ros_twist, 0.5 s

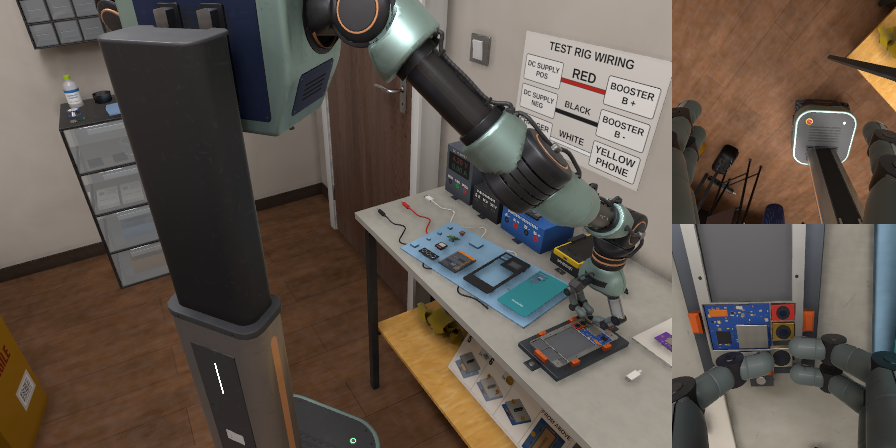R 269 -636 27, 0 1 -100, 59 80 1, 10, tips 0 -16 130, 12 12 131, -12 12 131. L 540 307 251, 0 0 -100, 0 -100 0, 126, tips 0 75 145, 12 -74 147, -12 -74 147. Base. Camera -626 -538 775, 74 41 -54, 45 -89 -6

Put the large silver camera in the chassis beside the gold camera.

right_twist: {linear: {x: 0.001, y: 0.002, z: 0.000}, angular: {x: -0.01, y: 0.00, z: 0.00}}
right_gripper: {position: 0.000}
right_thumb: {thumb_x: 0.000, thumb_y: 0.000, thumb_z: 0.000}
right_index: {index_x: 0.000, index_y: 0.000, index_z: 0.000}
right_middle: {middle_x: 0.000, middle_y: 0.000, middle_z: 0.000}
left_twist: {linear: {x: 0.000, y: 0.000, z: 0.000}, angular: {x: 0.00, y: 0.00, z: 0.00}}
left_gripper: {position: 0.126}
left_thumb: {thumb_x: 0.000, thumb_y: 0.000, thumb_z: 0.000}
left_index: {index_x: 0.000, index_y: 0.000, index_z: 0.000}
left_middle: {middle_x: 0.000, middle_y: 0.000, middle_z: 0.000}
cmd_vel: {linear: {x: 0.000, y: 0.000}, angular: {z: 0.000}}
